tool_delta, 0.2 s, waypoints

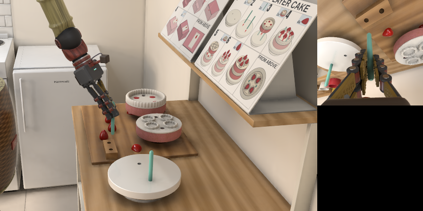R -131 552 1266, 53 84 -15, 29 -1 96, 11. Base. Camera 1611, 2 38 92, 100 -4 0

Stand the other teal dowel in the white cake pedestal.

R473462524508499511496
